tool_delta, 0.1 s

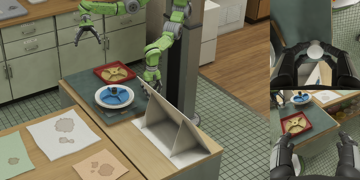R -299 1198 2351, 11 59 -80, -99 5 -10, 126, tips 18 -74 147, 18 74 147, -18 74 147, -18 -74 147. L 84 1295 1930, 0 100 0, 93 0 36, 24, tips 19 20 145, 18 -20 146, -18 -19 145, -18 20 145. Base. Camera 1353, 0 55 83, 100 0 0

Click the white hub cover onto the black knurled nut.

R500500500500500500500 L501489464500500476485t499478491i500532485m500529486r500469485 B500500500
